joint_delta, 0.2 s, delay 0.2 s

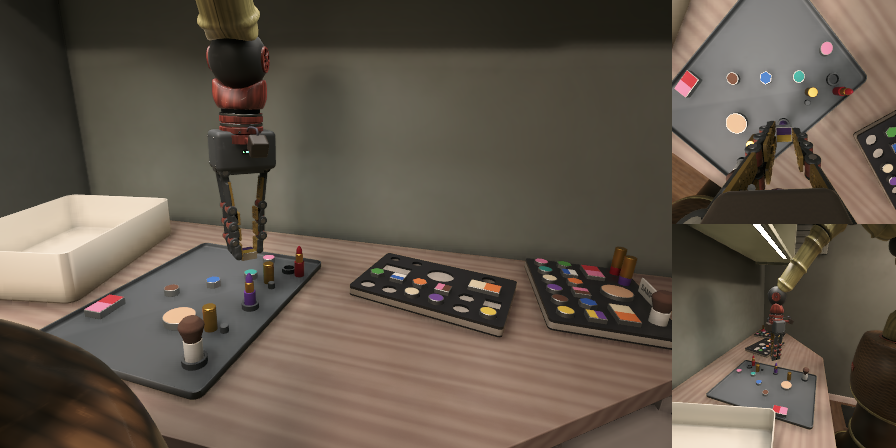R joints -16 31 25 91 1 33 -37, 595 167 118, 0 1 -100, 79 -61 0, 25. Torso joints 365. Base. Camera 80 -189 350, 89 34 -31, 37 -93 2

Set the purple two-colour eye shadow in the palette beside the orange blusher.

R613514487469492531562493 B500500500
